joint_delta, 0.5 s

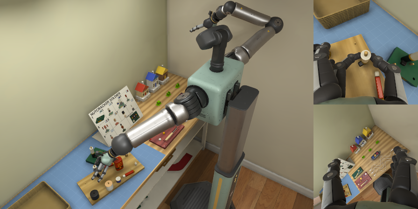R joints 48 124 -11 129 -71 20 -101, 402 -481 629, 63 -12 -77, -58 -73 -36, 126, tips 0 -75 145, 23 74 147, 0 74 147, -23 74 147. L joints 61 62 -110 93 -22 -62 -119, 536 527 93, 50 58 -64, 76 -65 0, 15, tips 0 17 144, 23 -87 140, 0 -16 146, -23 -87 140. Torso joints 935. Base. Camera -372 1019 1366, 48 -60 -64, -80 -60 -4

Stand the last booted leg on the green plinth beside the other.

R500500500499500500500500 L471525644584269441628485t500472484i500508505m500544471r500508505 B500500500
